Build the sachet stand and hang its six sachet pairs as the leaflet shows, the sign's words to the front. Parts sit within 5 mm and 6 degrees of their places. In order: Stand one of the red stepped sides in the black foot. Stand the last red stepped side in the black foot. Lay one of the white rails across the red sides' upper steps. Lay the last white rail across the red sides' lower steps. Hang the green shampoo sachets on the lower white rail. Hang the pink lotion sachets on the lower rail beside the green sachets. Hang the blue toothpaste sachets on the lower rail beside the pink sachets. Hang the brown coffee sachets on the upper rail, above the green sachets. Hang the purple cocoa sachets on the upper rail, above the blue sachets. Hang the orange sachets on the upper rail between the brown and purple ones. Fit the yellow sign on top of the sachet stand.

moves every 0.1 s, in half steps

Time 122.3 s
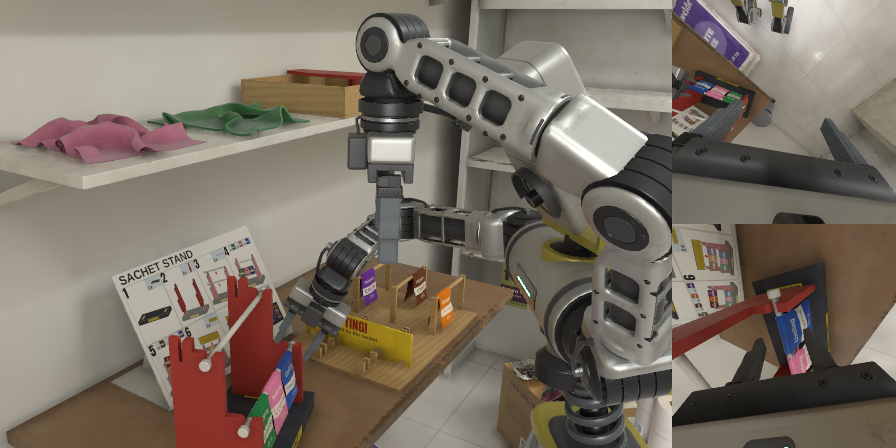C518 R483649518454588509586547482053e541601580 L518559420500600500497500400110e570533380

R548470587498504500500
R548476605496506500500
R545480613496506500500
R545480615496506500500
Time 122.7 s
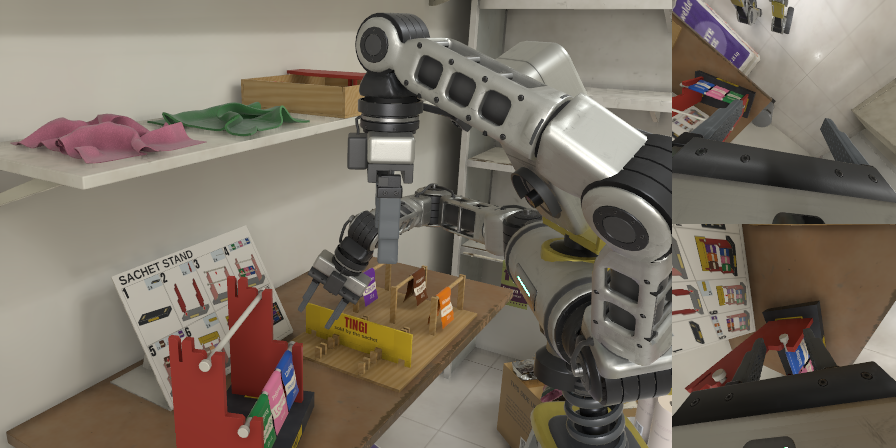C518 R495642542454588508585547477053e562598596 L518559421500600500497500400110e570533380

R543480617494508499500
R541482618494508499500
R541484618494508499500
R543486617494510499500
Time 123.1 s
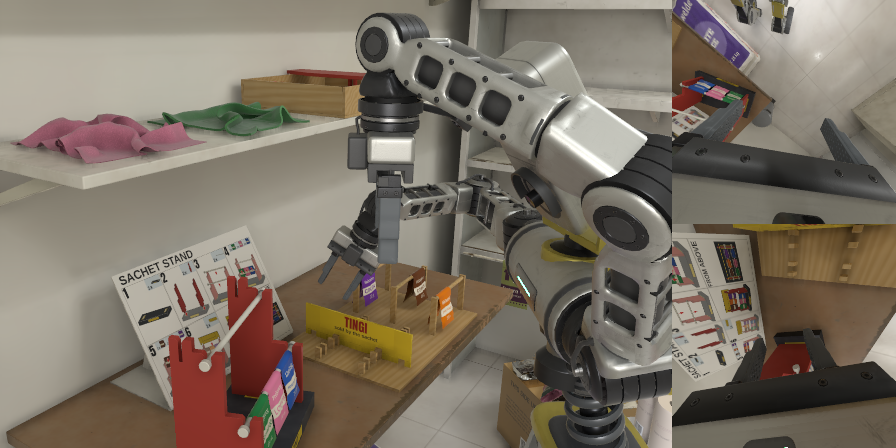C518 R504638567455589506584545470053e590594603 L518559421500600500497500400110e570533380

R545488617494510499500e599492499
R547490617494510499500e589498490
R549494615494510499500
R555500614496508500500
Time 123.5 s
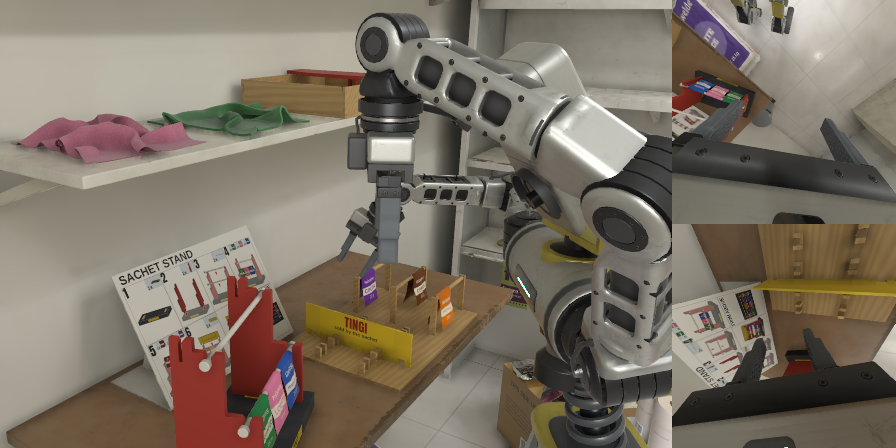C518 R514635593455589505581543461053e610593601 L518559421500600500497500400110e570533380

R560506610496508500500
R564512607496508500500e556500481
R569518603496506500500e546504482
R571524599496506500500e540508484
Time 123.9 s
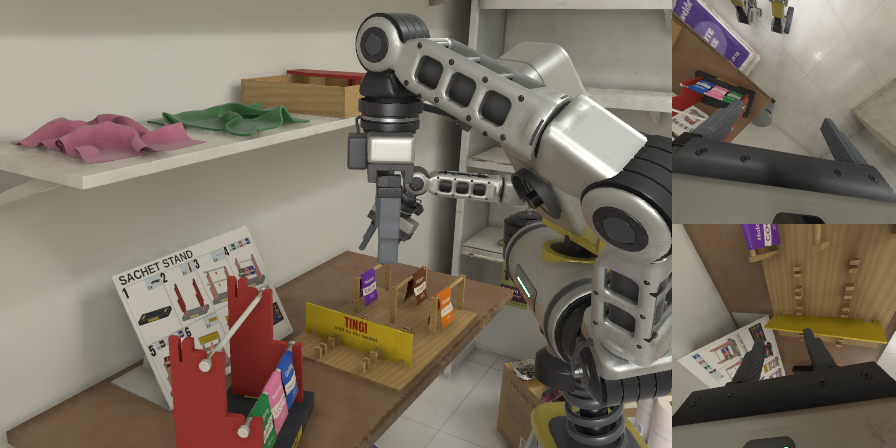C518 R528638617455589504579542455053e623592597 L518559421500600500497500400110e570533380

R575530596498506500500
R577534594498504500500
R580540590
R580546586500502500500
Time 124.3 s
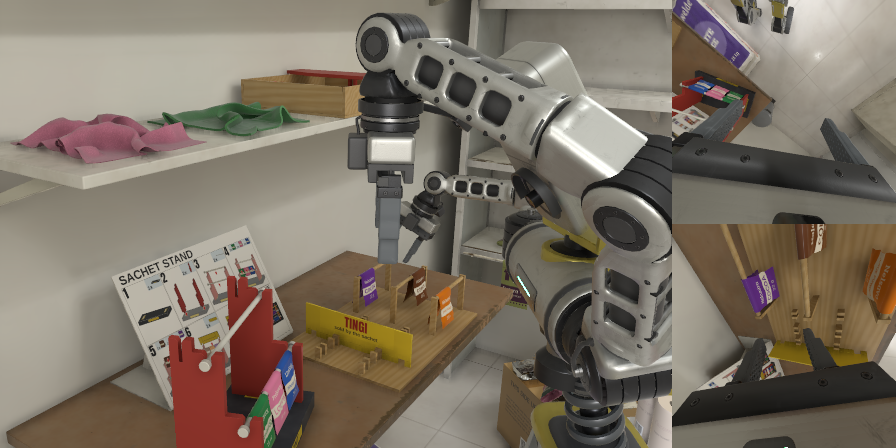C518 R545645638455589503578541452053e629594594 L518559420500600500497500400110e570533380

R579548580500504500500
R575550574
R563548560
R544542544
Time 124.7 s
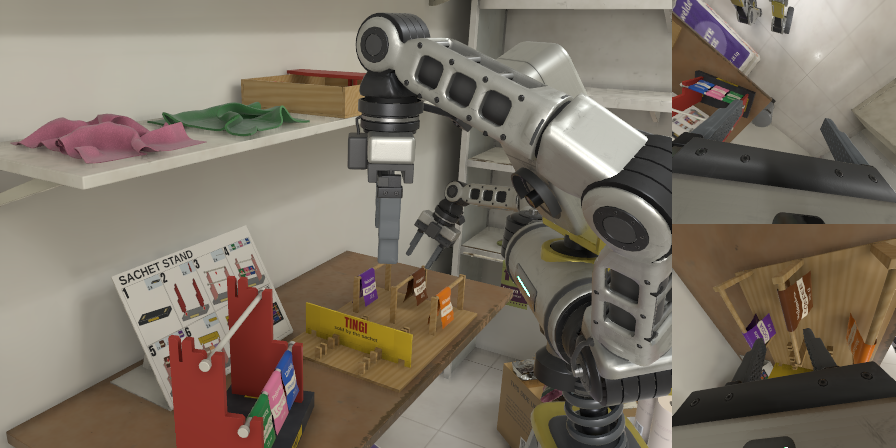C518 R561656654455589504576541450053e629598594 L518559421500600500497500400110e570533380

R526528527
hold
hold
hold
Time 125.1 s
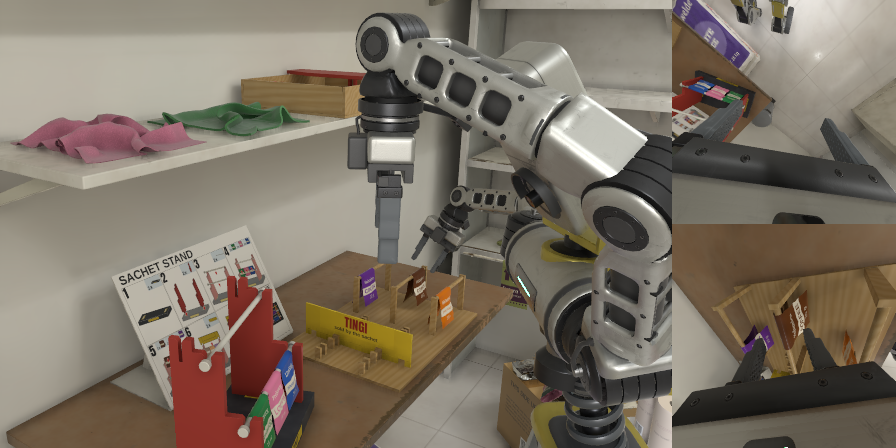C518 R564660657455589504577541450053e628599595 L518559420500600500497500400110e570533380

hold
R490522503500500500492
R478542504
R474546503
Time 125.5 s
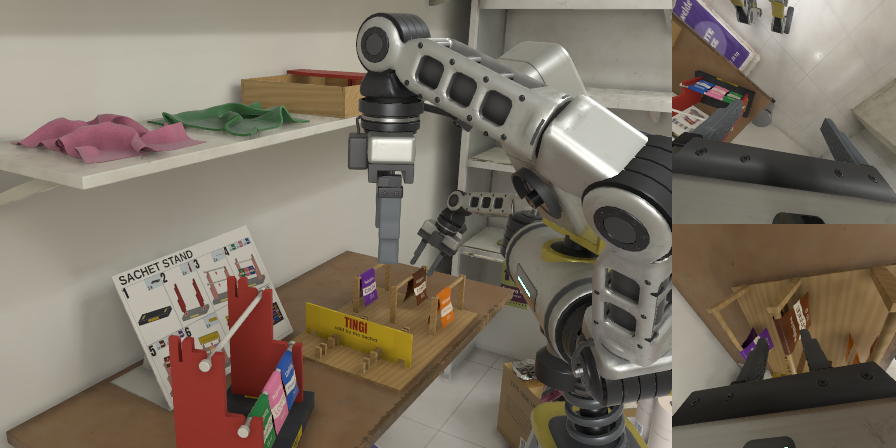C518 R562664657455589504577541451045e625600596 L518559420500600500497500400110e570533380

R480540502
R490524501
hold
hold
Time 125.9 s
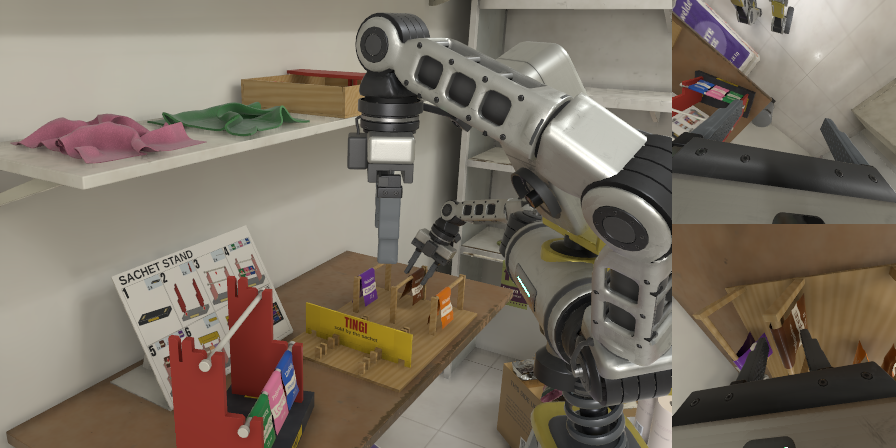C518 R559670658455589504577541450045e622602597 L518559421500600500497500400110e570533380

hold
hold
R500500500500500500473
hold
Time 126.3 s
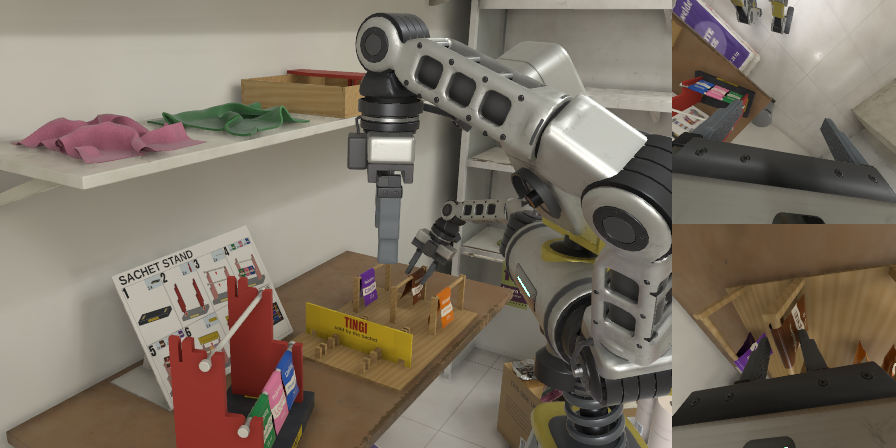C518 R559670658455589504577541450027e622602597 L518559421500600500497500400110e570533380

hold
hold
R504486496
R515462489
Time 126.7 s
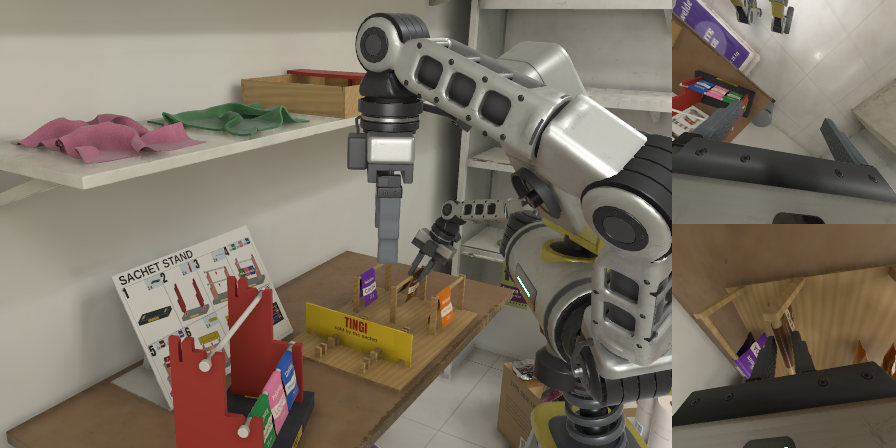C518 R560669657455589504577541451022e623601597 L518559421500600500497500400110e570533380

R524436484500500500495
R530418481
R526416476
R519424474
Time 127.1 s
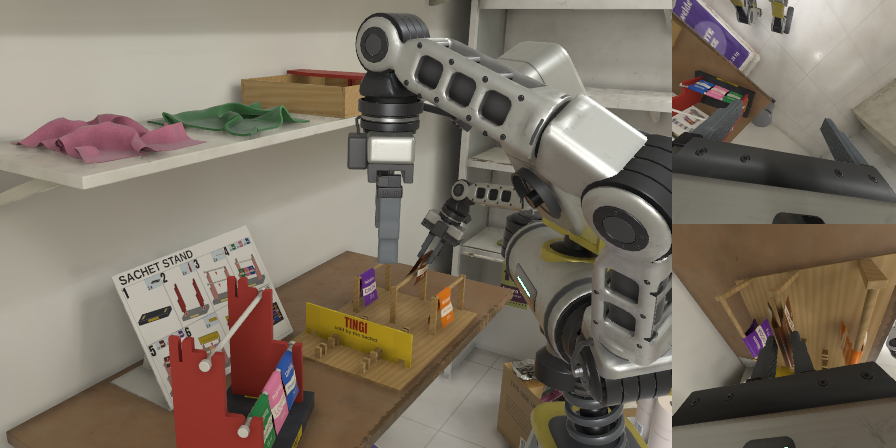C518 R565652653455589504577541450021e632596592 L518559421500600500497500400110e570533380

R493436465498498500500e521486488
R461450450498494500500e507492495
R432464435500492500500
R413476423500492500500
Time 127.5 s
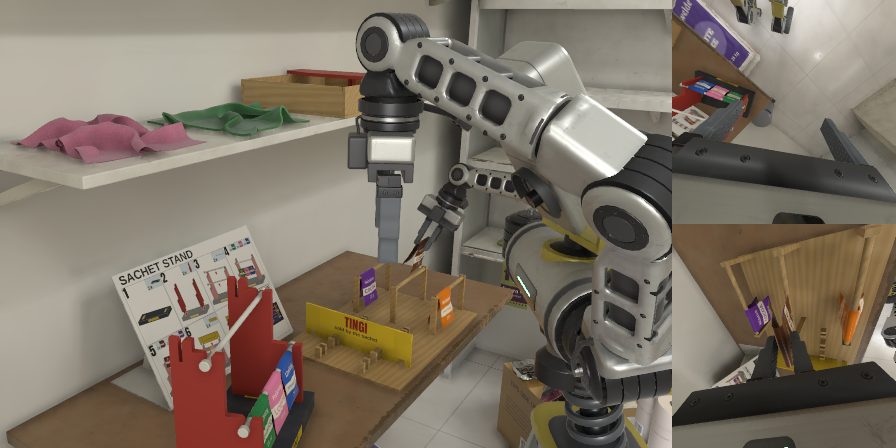C518 R558641643456590503579540453020e634593591 L518559421500600500497500400110e570533380

R404482414498490500500
R402486408498490500500
R406486407498492502500
R413486403498492502500
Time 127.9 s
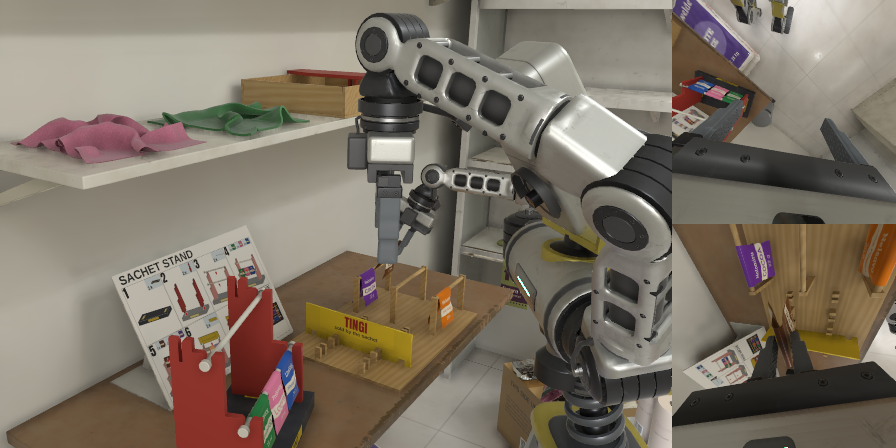C518 R537637623456590499582540458020e628591594 L518559421500600500497500400110e570533380

R417482398498492502500
R422480394500492500500e446504523
R428478393500494500500e440508522
R432474391498494502500e436504520
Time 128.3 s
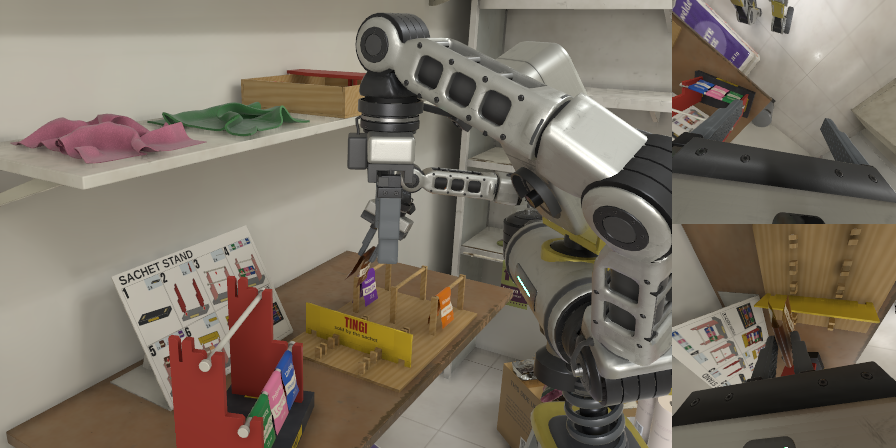C518 R520633600456590496584540463020e616591599 L518559421500600500497500400110e570533380

R438472388498494502500e428506519
R445470384498494502500
R449466383500494502500
R451468383
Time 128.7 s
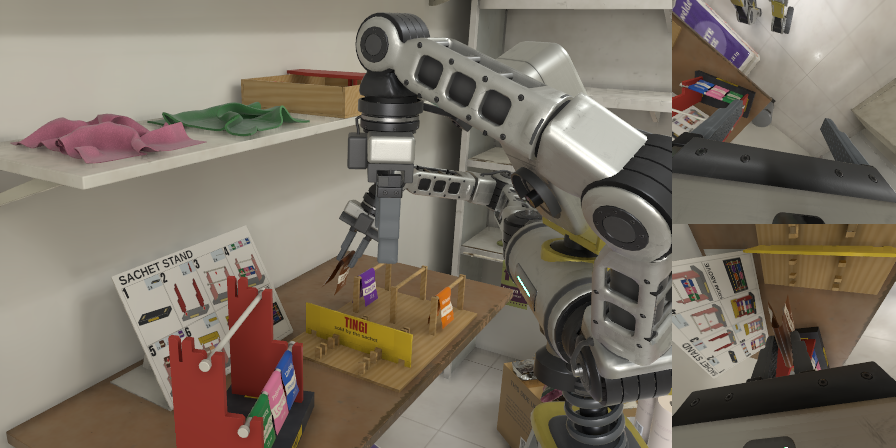C518 R509627577456589494585540466020e598593603 L518559421500600500497500400110e570533380

R453466381498496502500
R457464379498494502500
R459466380
R459468380500496502500e377488460
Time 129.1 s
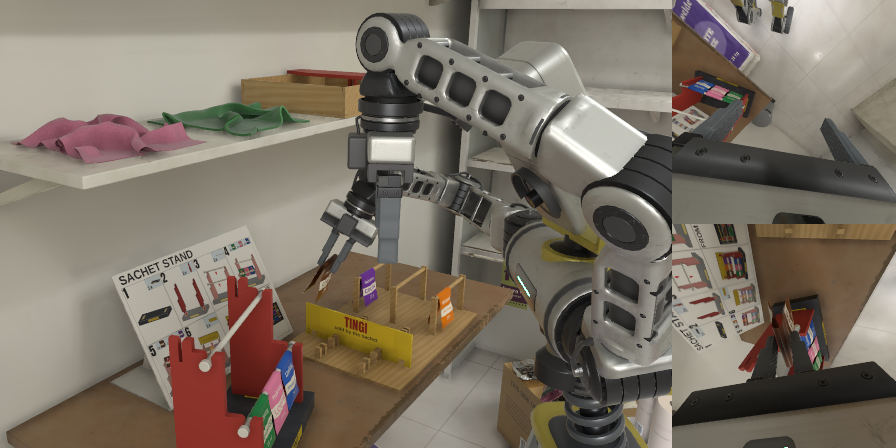C518 R498619548455589492586541469020e572593599 L518559421500600500497500400110e570533380

R457468379500494502500e380480448
R457468379500494502500e384476435
R455472379500494502500
R451476379502494504500
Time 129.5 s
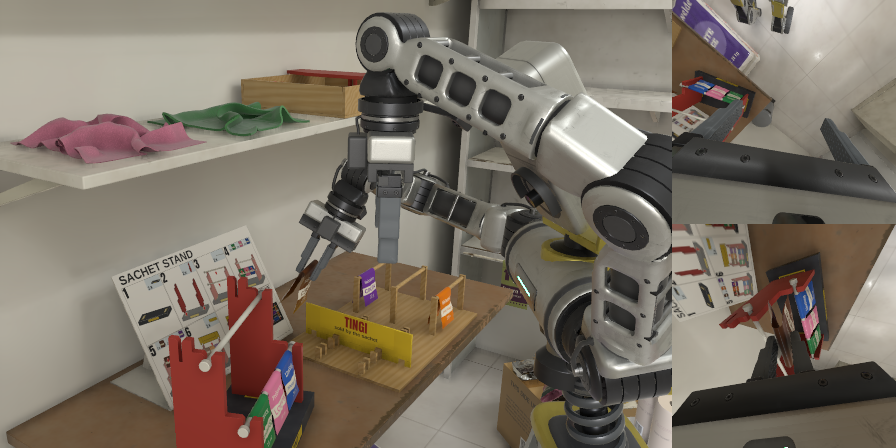C518 R489612521454589491587542473020e546588586 L518559421500600500497500400110e570533380

R447482378502494504500
R443486380502492504500
R439492386502492504500
R434500393502492504500e449484401
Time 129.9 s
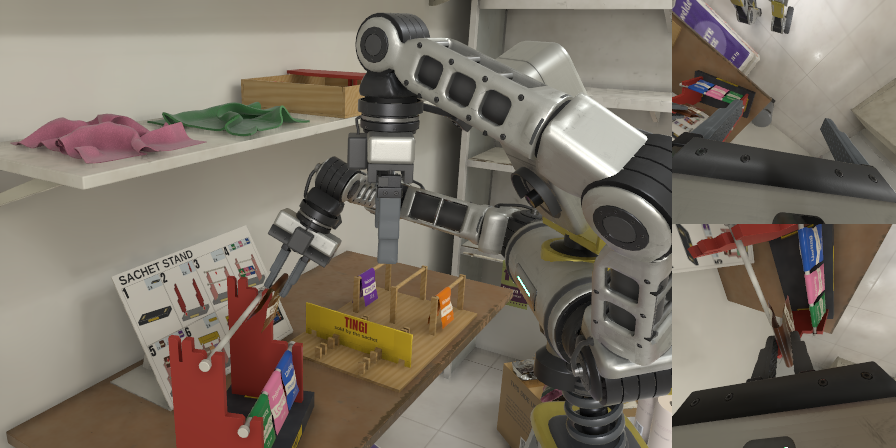C518 R476609495453588491587545478020e529585563 L518559421500600500497500400110e570533380

R436506412500492504500
R448510437500494504500
R467510465500496504500
R485506489
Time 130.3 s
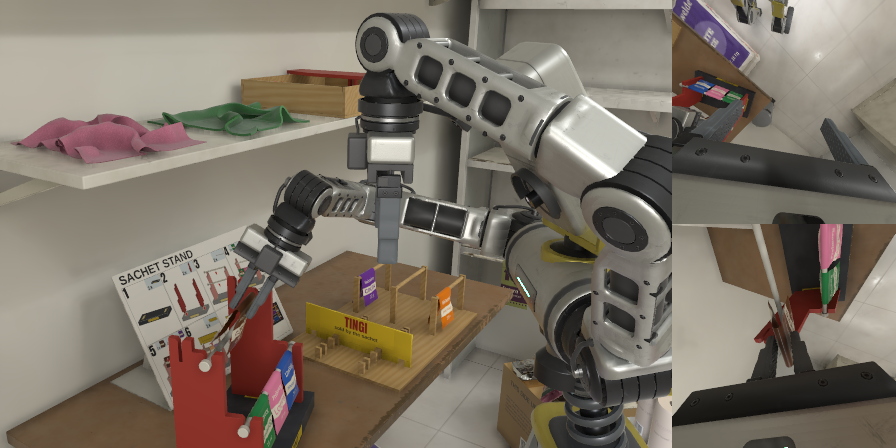C518 R465611480451587489587547481020e523584548 L518559420500600500497500400110e570533380

hold
R500500502
hold
R498502500
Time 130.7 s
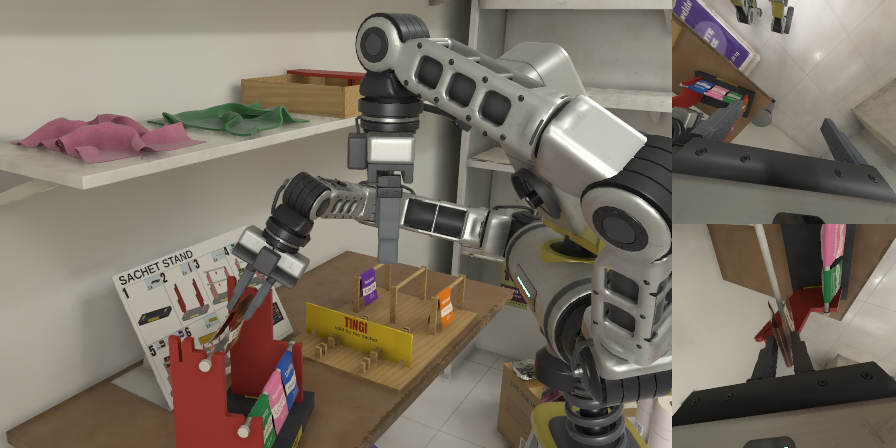C518 R465611480451586489586547482020e523584548 L518559421500600500497500400110e570533380

R498504504498498500500
R491518505
R479538506498498502500
R471554505
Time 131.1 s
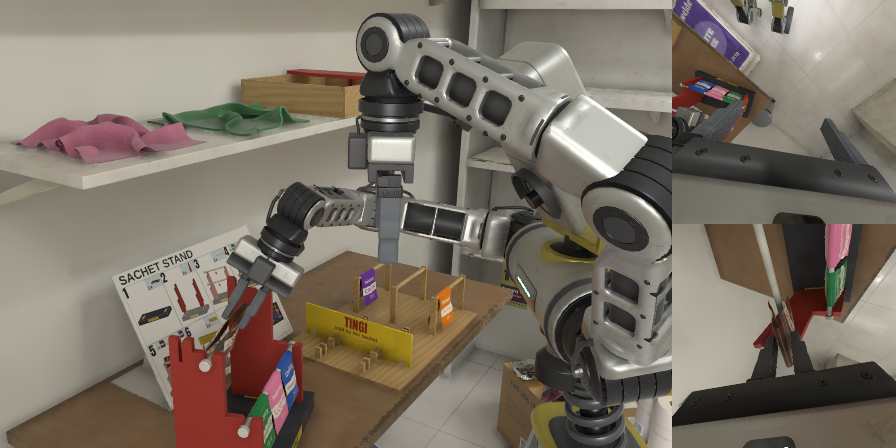C518 R462617481450586487586547482020e523587550 L518559421500600500497500400110e570533380

R469560507
R469558507
R471552505
R480538504
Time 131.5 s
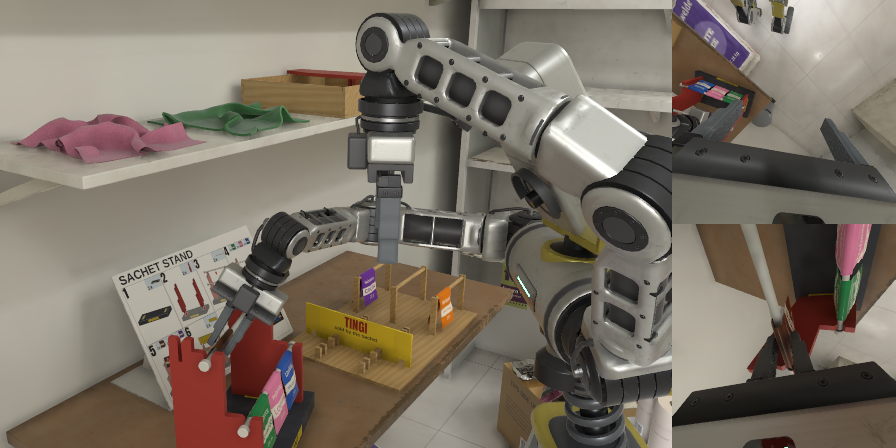C518 R456629482450586487586547482020e522594549 L518559421500600500497500400110e570533380

hold
R498510502
hold
hold
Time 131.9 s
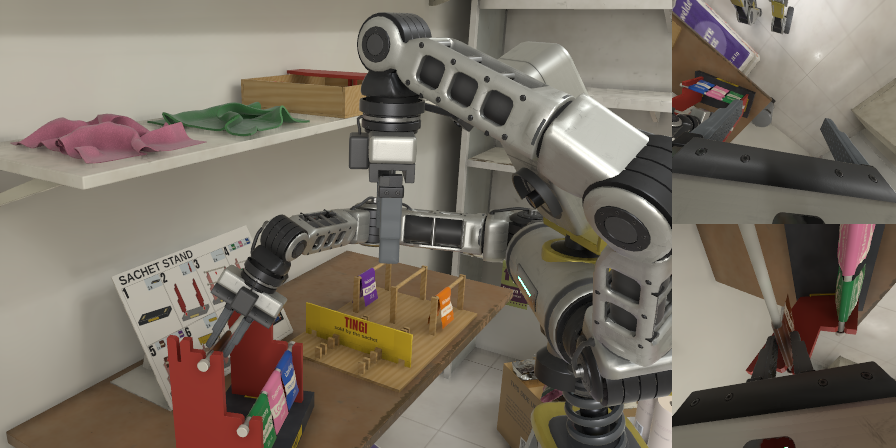C518 R455629482450585487586548482020e522594549 L518559421500600500497500400110e570533380

R498502500500500500500
hold
hold
hold
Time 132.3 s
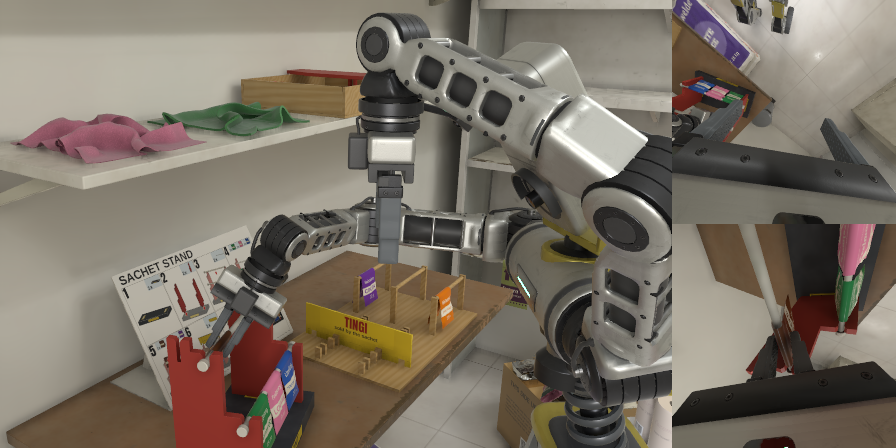C518 R455629482450585487586548482020e522594549 L518559420500600500497500400110e570533380

hold
R500500500
hold
hold
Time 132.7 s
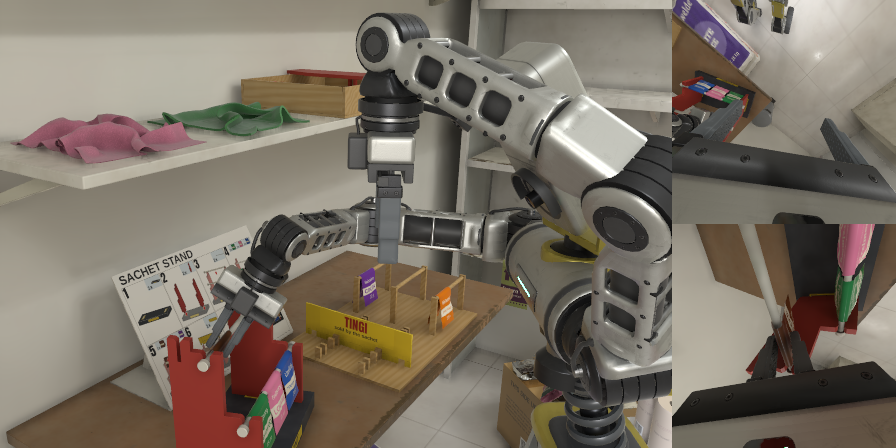C518 R455629482450585487586548482020e522594549 L518559421500600500497500400110e570533380

hold
R498500500500500500504
hold
hold
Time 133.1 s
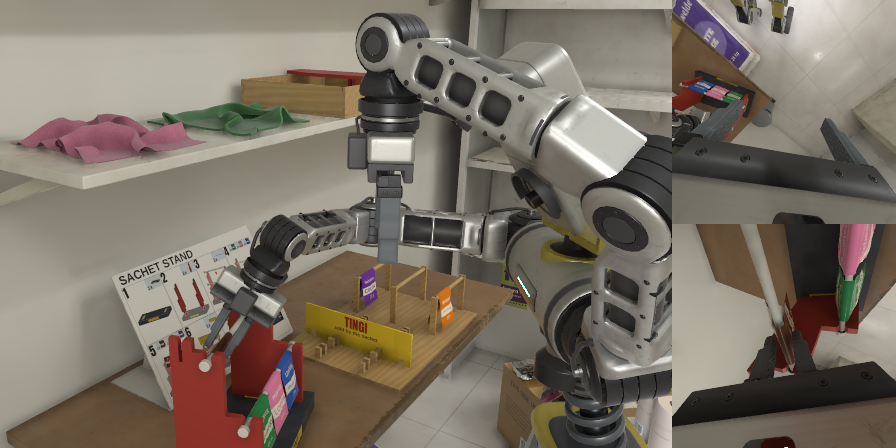C518 R455629482450586487586548482024e522594549 L518559421500600500497500400110e570533380

hold
hold
hold
hold
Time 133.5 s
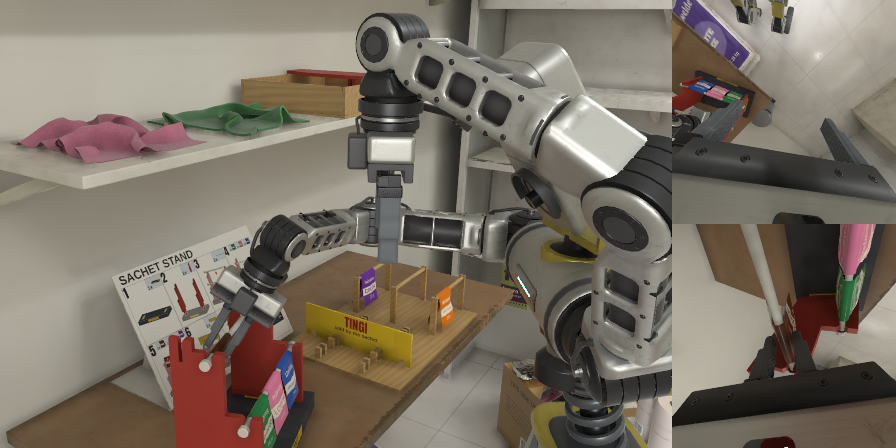C518 R455629482450586487586548482024e522594549 L518559421500600500497500400110e570533380

hold
hold
R500500500500500500529
hold
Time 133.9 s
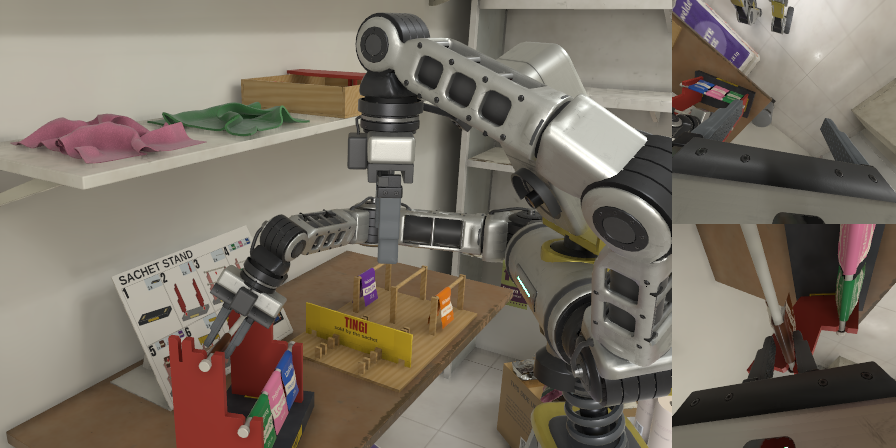C518 R455629482450586487586548482042e522594549 L518559421500600500497500400110e570533380

hold
hold
R504496500
R514478499500500498500
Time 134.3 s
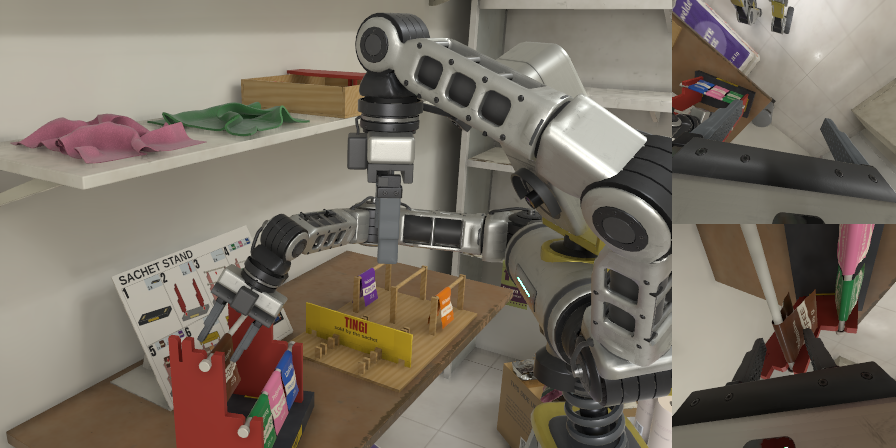C518 R456628482450586487586547482053e522594549 L518559421500600500497500400110e570533380

R522462502502502498500
R525462512504504496500
R525470533509508495500
R528482569515514493500
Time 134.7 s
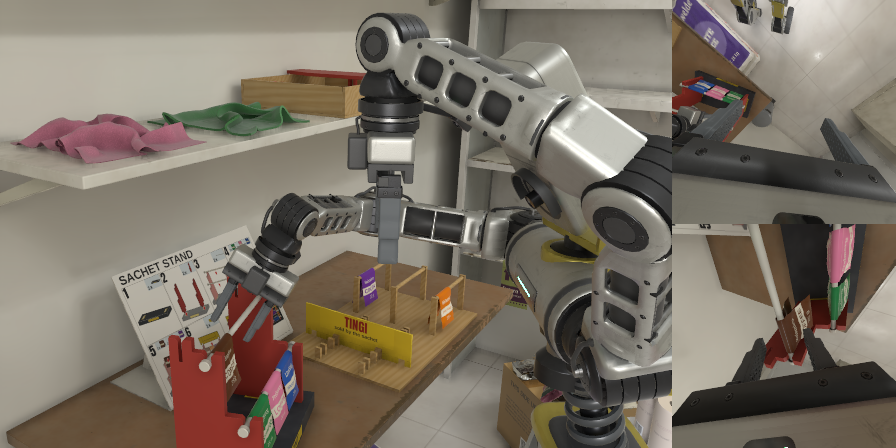C518 R461621487452588493587546481053e523590551 L518559420500600500497500400110e570533380

R533492600517516492500
R539496616515516491500
R543496623513516491500e541492578
R545498623513514493500e549488579
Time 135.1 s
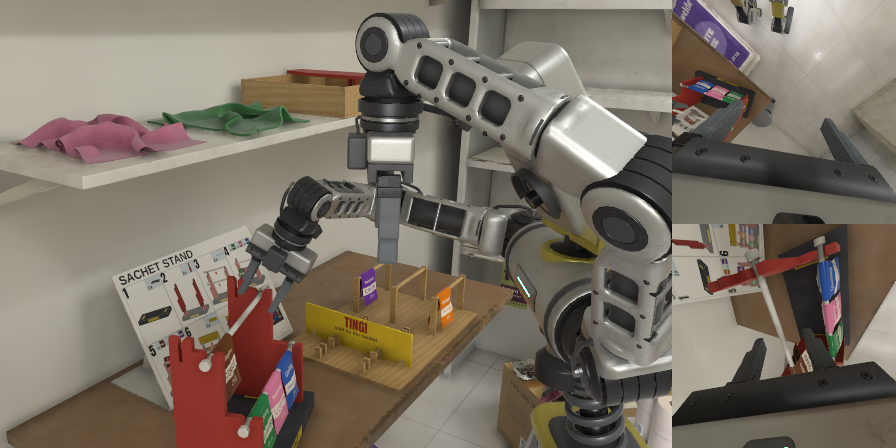C518 R470620513457590508587543475053e529588565 L518559421500600500497500400110e570533380

R547498623513514495500
R549498621511512495500
R549498621507512495500
R549502619506512497500
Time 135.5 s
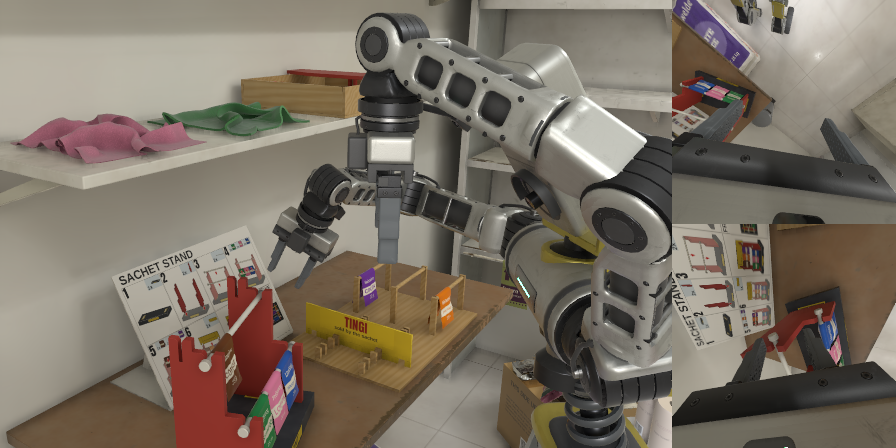C518 R480619540461590518585543470053e543588582 L518559421500600500497500400110e570534380

R551502617506510499500
R551502617506508499500
R551504617504510496500
R551506615504510498500
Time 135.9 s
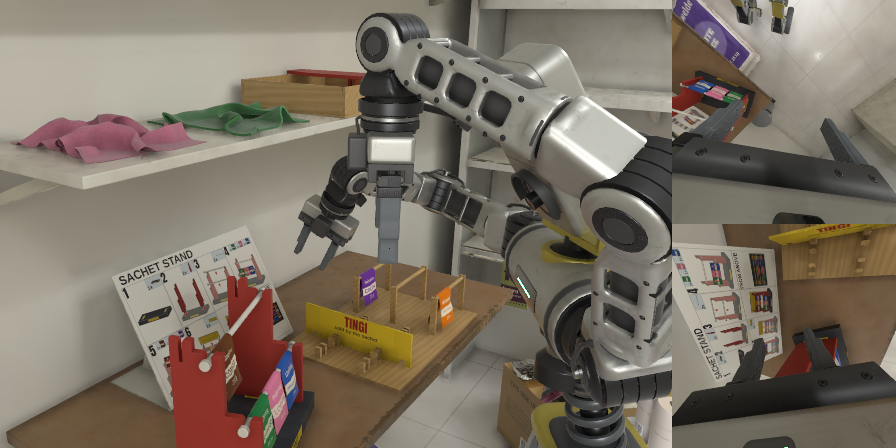C518 R492620565464590524584543465053e562591596 L518559421500600500497500400110e570534380

R553506616504508498500
R555508614502508498500
R555510614500508500500
R553512614500508500500
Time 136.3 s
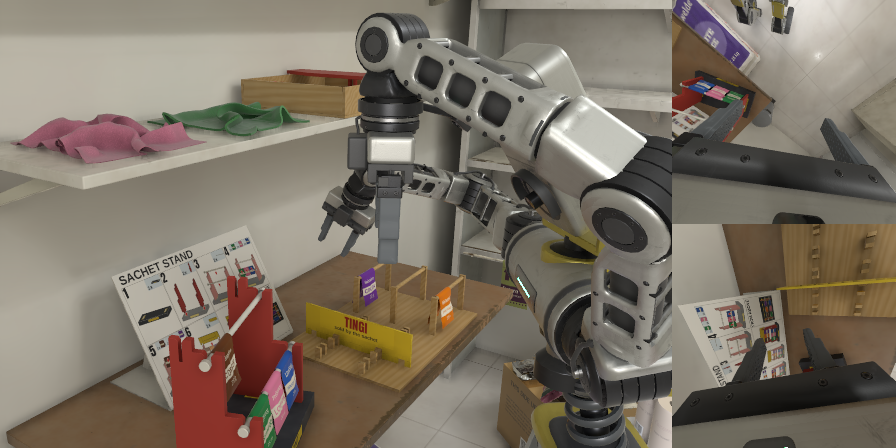C518 R504622591465590527581543461053e584593602 L518559421500600500497500400110e570534380

R554516612500508500500
R556520612500506500500
R556522612500506500500
R556528610498506500500e563506492 Le500498500
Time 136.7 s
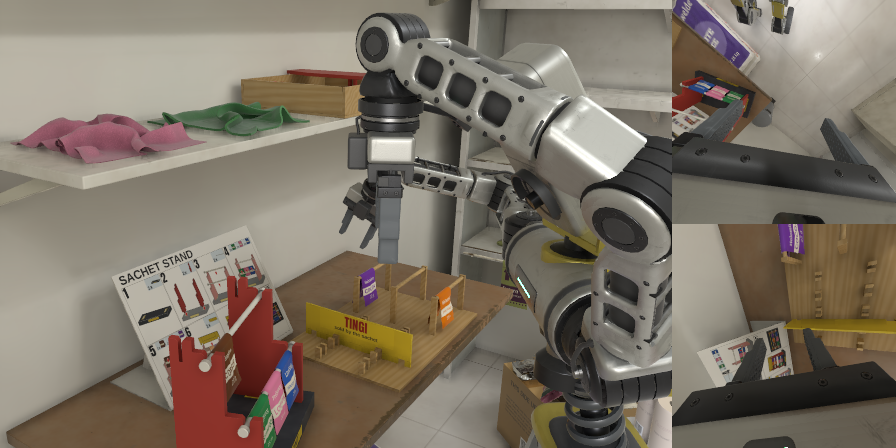C518 R516627616467590528579543457053e603593602 L518559421500600500497500400110e570534380

R554534606496506500500e553508493
R550542605496504502500e543504492
R546552603496504502500e531502495
R541564596496504502500e514502497
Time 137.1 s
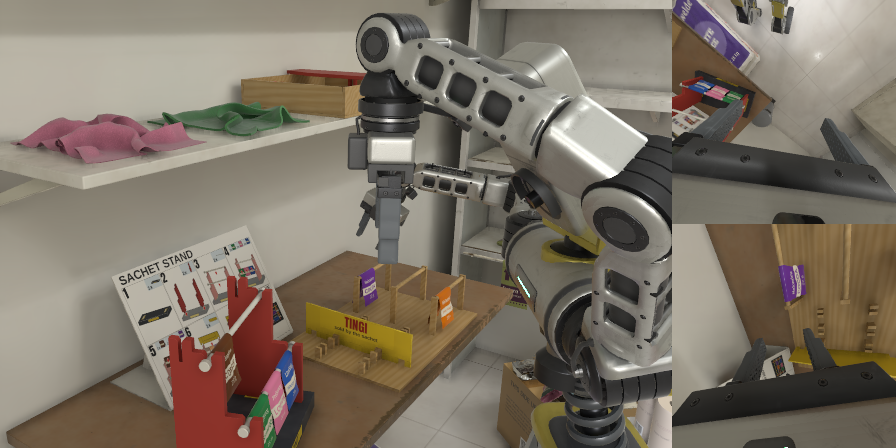C518 R526637639467591525577541452053e612594600 L518559420500600500497500400110e570533380

R532576585494504501500e498502502
R515588572e479502506
R499590554498500502500e465504507 Le500500502
R489574533498500500500
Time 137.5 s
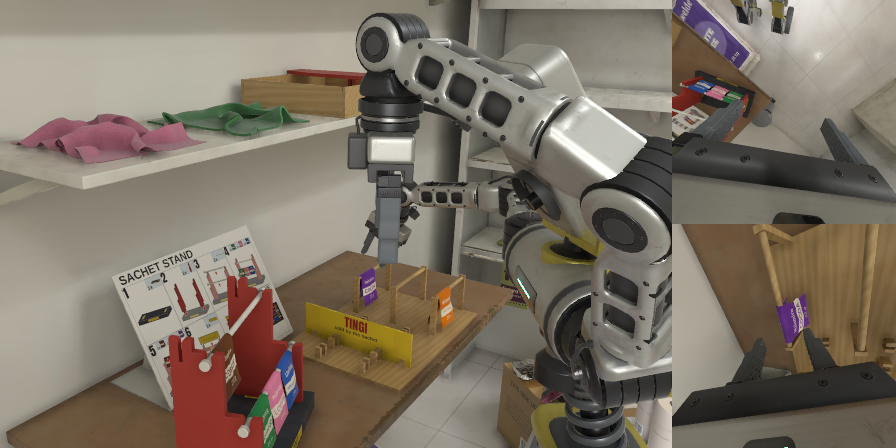C518 R529656653466591522577541450053e609595601 L518559421500600500497500400110e570534380

R486550517
R491524505500500500500
R496506500
hold
hold
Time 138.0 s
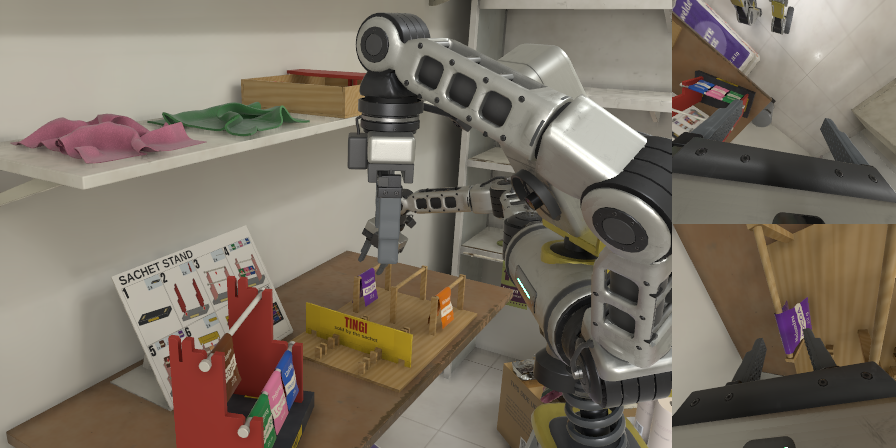C518 R528660655466592522576540450053e604595602 L518559421500600500497500400110e570534380

hold
R492520503500500500492
R483540506
R481546508
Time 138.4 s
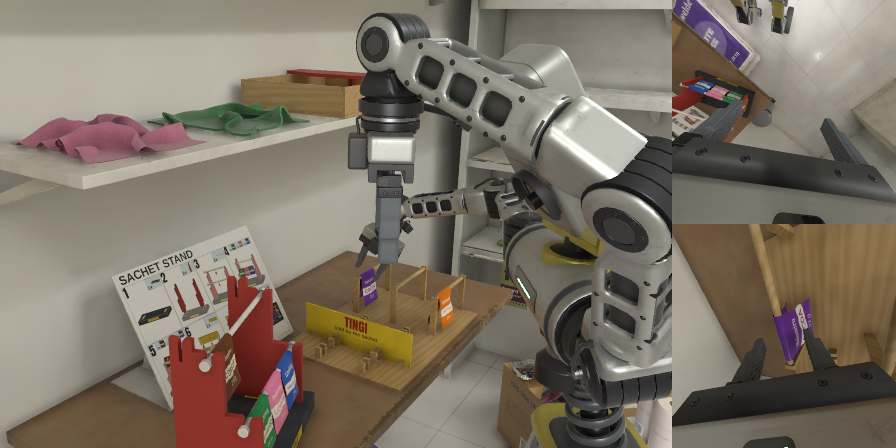C518 R525666655466592522576540450053e601596602 L518559421500600500497500400110e570534380

R485538509
R493520505
R498506502
hold
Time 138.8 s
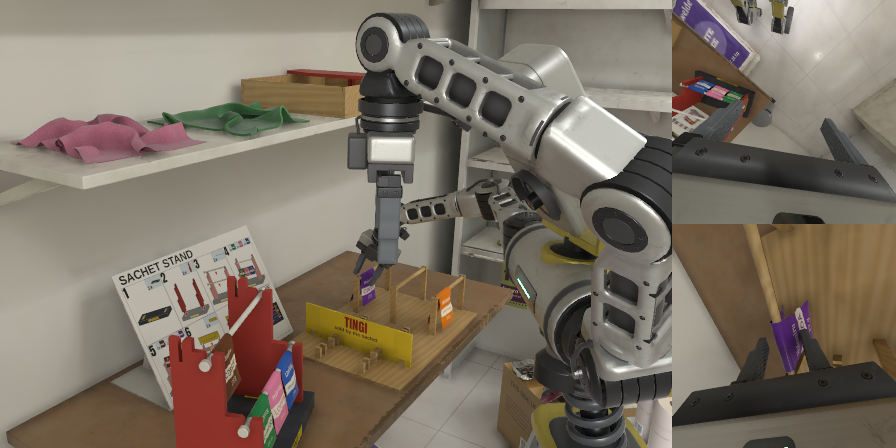C518 R524670656466591522576540450045e597596603 L518559421500600500497500400110e570534380

hold
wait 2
R500500500500500500473
hold
hold
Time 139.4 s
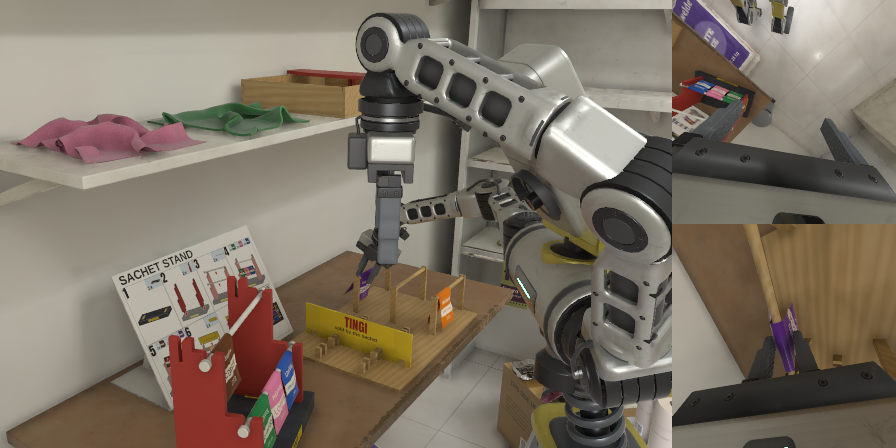C518 R524670656466591522576540450026e597596603 L518559420500600500497500400110e570534380

R500500500
R504486496
R513462491
R524436484
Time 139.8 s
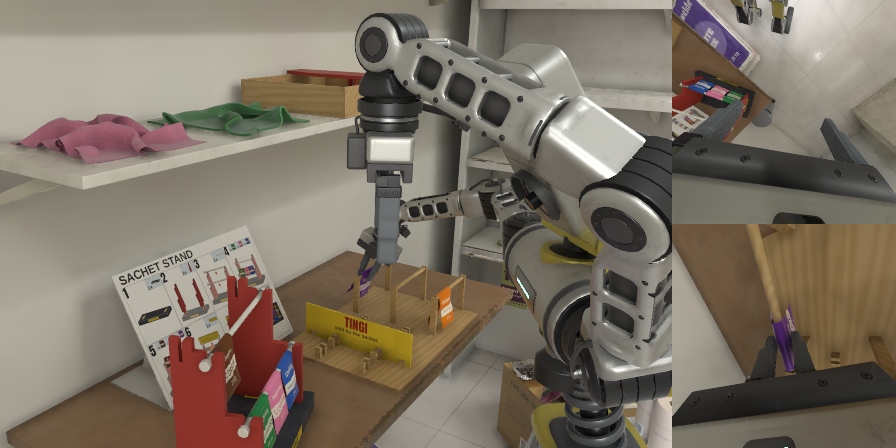C518 R525668656467592522577540450022e600596602 L518559421500600500497500400110e570534380

R530418481500500500495
R528412477
R523412470500500502500e547504490 Le500498500
R506416454498496504500
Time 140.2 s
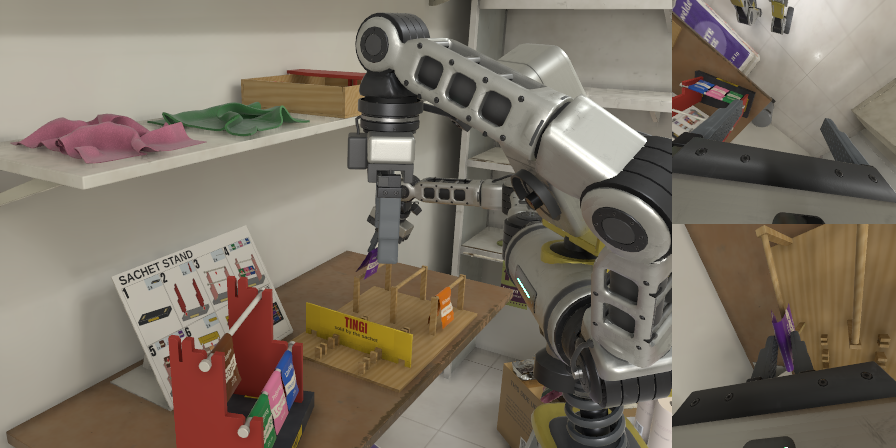C518 R531648650466591523576541450020e612595601 L518559421500600500497500400110e570533380

R482420432497494506500
R464430412498492504508
R453442399498490504500
R448452391497488506500
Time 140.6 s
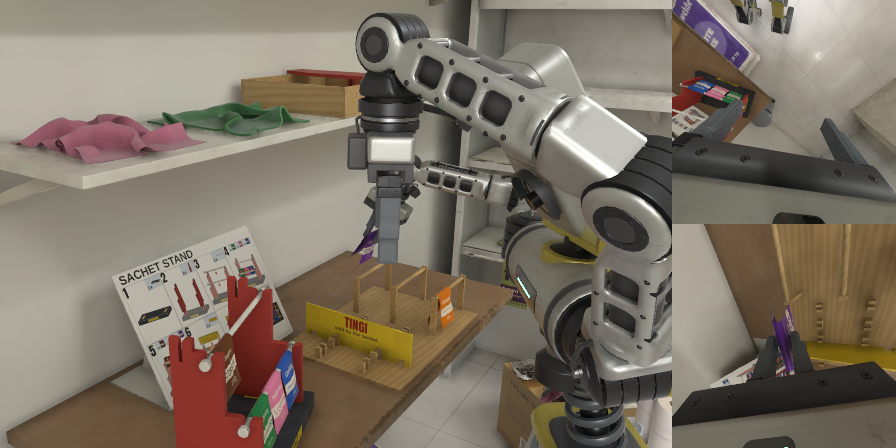C518 R525632632462590519578543454020e614595600 L518559420500600500497500400110e570533380

R449456387497488506500
R449460387497488506500
R449464385498488504500
R451466385498490504500
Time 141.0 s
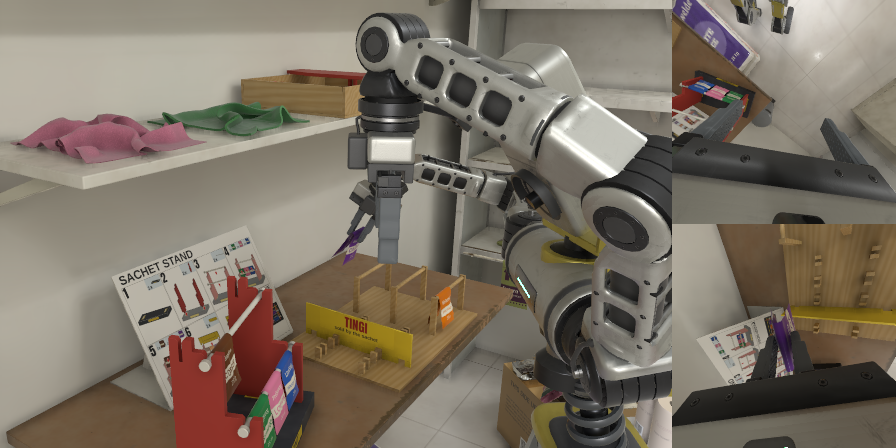C518 R514623607457589515580545460020e607594602 L518559421500600500497500400110e570533380

R451466385500490504500
R451466385500488504500
R453468383500488504500
R453470383500490502500e408488493
